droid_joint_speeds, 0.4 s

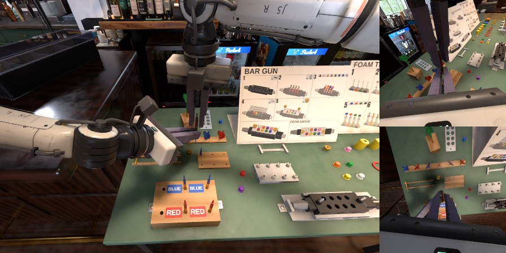R joints 111 11 -96 79 -70 92 -101, 472 -12 1066, 0 0 -100, -20 -98 0, 16. L joints 105 43 -118 133 20 -38 84, 466 -6 1021, 59 -63 -50, -73 -68 0, 7. Torso joints 378. Base. Camera 153 1 1351, 72 1 -69, 2 -100 0

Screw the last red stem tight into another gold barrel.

[-0.15, 0.01, 0.22, 0.00, -0.18, 0.15, -2.09, 1.00, 0.00, 0.00, 0.00, 0.00, 0.01, 0.00, 0.00, 1.00, -0.001, 0.000, 0.000, 0.000]
